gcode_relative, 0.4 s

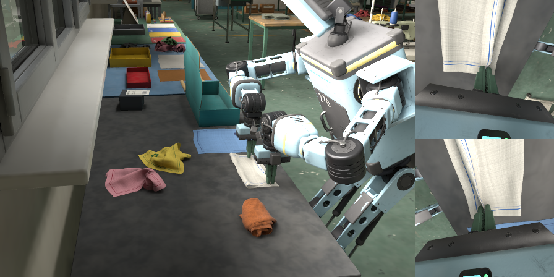R 398 -28 16, 0 0 -100, 100 0 0, 3. L 388 178 18, -1 0 -100, -100 1 1, 2. Base. Camera 837 1381 710, -17 -90 -40, -98 18 2

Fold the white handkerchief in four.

T1 G91 G1 X13.3 Y-1.2 Z25.3 A0.5 B-0.4 C-0.5 S3.0
T2 G91 G1 X14.0 Y-0.5 Z26.0
